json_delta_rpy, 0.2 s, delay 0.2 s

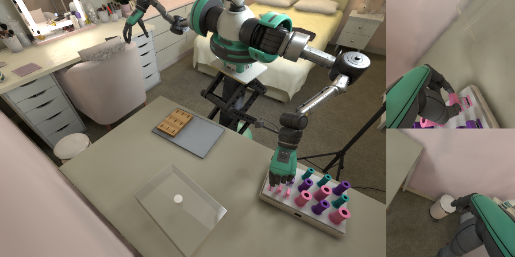R 382 -404 307, 0 0 -100, 100 0 0, 96, tips 15 -12 123, 21 106 124, 4 106 125, -13 107 122, -28 104 102. L 402 566 103, -6 18 -98, -93 -37 -1, 10, tips 15 -29 124, 15 -63 125, 6 -45 63, -10 -42 56, -22 -42 51. Base. Camera 823 643 719, -42 -54 -73, -78 63 -2

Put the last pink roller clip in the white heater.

{"left": {"position": {"x": 0.1, "y": 0.6, "z": -2.7}, "grip": 0.00}}
